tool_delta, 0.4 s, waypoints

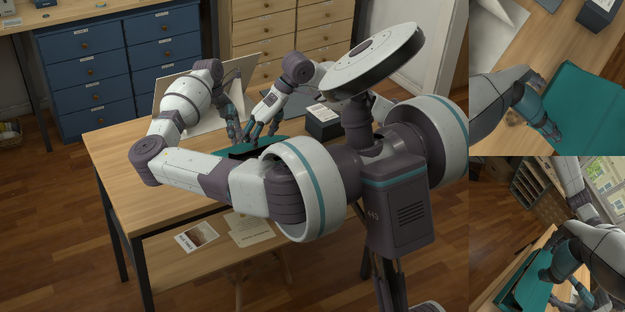R 65 1037 1410, -13 98 17, -78 0 -62, 52, tips 21 22 153, 29 94 155, 6 95 154. L -26 1135 1535, 20 63 -75, -18 -73 -66, 119, tips 21 14 152, 30 -130 153, 6 -130 154. Base. Camera 2101, -2 62 78, 100 2 0

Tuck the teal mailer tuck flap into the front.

R551508562499501500499t500500500i500500500m500499500 L502504508502501499500t500500500i500500500m500501500 B500500500
